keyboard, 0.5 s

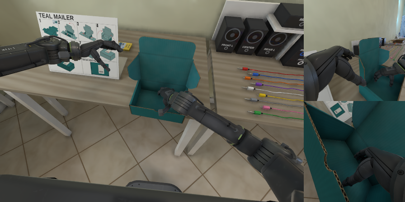R 55 567 386, -7 98 17, -33 -18 92, 76, tips 14 -4 105, 18 84 105, 4 84 105, -10 84 102, -23 83 88. L -145 357 438, 74 66 -14, -50 41 -76, 77, tips 12 5 104, 18 -84 105, 3 -84 105, -11 -84 102, -23 -84 88. Base. Head 5 55. Camera 1398, 0 83 56, 100 0 0

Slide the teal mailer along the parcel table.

R> a7 r1 w8 i5 e13 j1 L> d11 r49 w10 i13 e7 j10
